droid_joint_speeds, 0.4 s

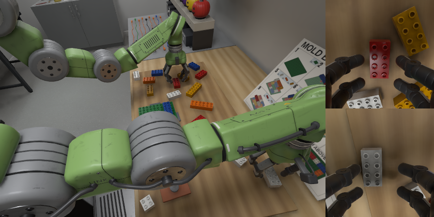R joints 5 35 36 24 140 118 -27, 653 -252 860, -1 0 -100, -95 31 1, 49, tips 19 -33 147, 18 32 146, -18 32 146, -18 -33 147. L joints 9 18 33 58 125 141 -77, 584 275 858, 0 0 -100, 97 -24 0, 41, tips 18 29 147, 18 -29 147, -18 -29 147, -18 29 147. Torso joints 693. Base. Camera 329 -362 1356, 17 67 -72, 94 -34 -9

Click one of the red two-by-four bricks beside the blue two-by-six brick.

[0.05, 0.15, -0.15, -0.06, 0.04, -0.08, 0.01, 0.61, 0.000, 0.000, 0.000, 0.000, 0.000, 0.000, 0.000, 0.000, 0.000, 0.000, 0.000, 0.000, 0.00, 0.00, 0.00, 0.00, 0.00, 0.00, 0.00, 0.67, 0.000, 0.000, 0.000, 0.000, 0.000, 0.000, 0.000, 0.000, 0.000, 0.000, 0.000, 0.000, 0.000, 0.000, 0.000, 0.000]
